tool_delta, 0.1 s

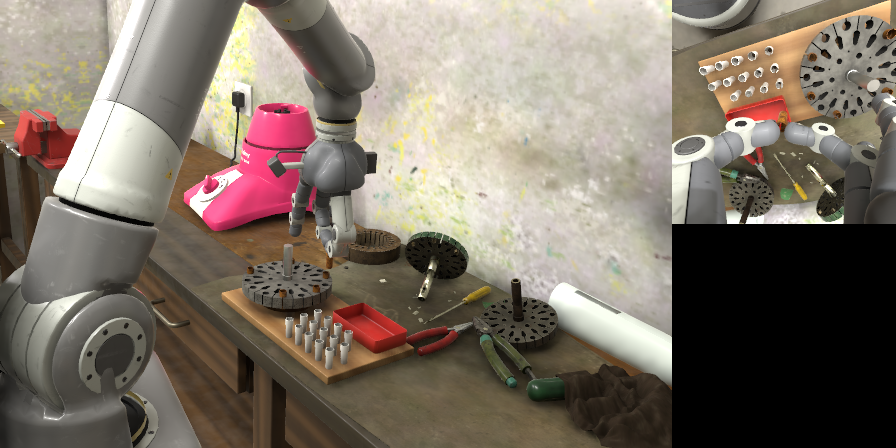R 12 464 1123, 0 100 0, -29 0 96, 4, tips 0 -17 159, 30 99 174, 0 11 160, -30 99 175. Camera 611, 2 35 94, 100 -5 0

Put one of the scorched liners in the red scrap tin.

R464465506501500524496t500505497i500500500m500494497r500500500
